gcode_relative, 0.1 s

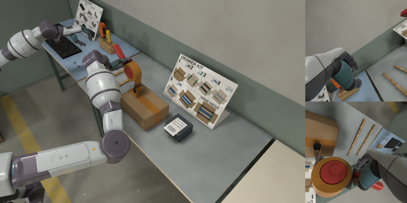R 884 109 293, 99 1 -14, -11 68 -73, 15, tips 17 39 153, 32 74 154, 6 75 155. L 838 510 274, 50 -4 -86, -86 7 -51, 36, tips 21 -30 153, 30 -86 155, 5 -86 154. Base. Camera 361 -809 1009, 44 55 -71, 78 -63 0

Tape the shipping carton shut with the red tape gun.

T1 G91 G1 X0.1 Y-5.7 Z-8.3 A-0.2 B-0.1 C0.0 S0.0
T2 G91 G1 X0.0 Y0.0 Z0.0 A0.0 B0.0 C0.0 S36.3
